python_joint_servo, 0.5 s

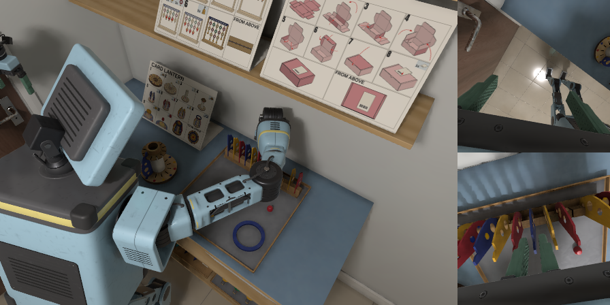R joints 107 54 -92 65 -90 86 32, 570 -475 157, 0 0 -100, -36 -93 0, 18. L joints 167 66 -114 100 -63 116 -145, 377 414 463, 0 1 -100, 0 -100 -1, 110. Torso joints 463. Base. Camera -287 -538 1157, 63 17 -76, 26 -97 0
right.servo_j([1.860, 0.940, -1.604, 1.130, -1.566, 1.493, 0.557])
right.gripper.move(0.018)
left.servo_j([2.913, 1.159, -1.988, 1.744, -1.100, 2.016, -2.532])
left.gripper.move(0.110)
torso.move(0.463)
base.move(0.000, 0.000, 0.000)

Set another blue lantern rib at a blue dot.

right.servo_j([1.848, 0.938, -1.605, 1.127, -1.568, 1.481, 0.555])
right.gripper.move(0.000)
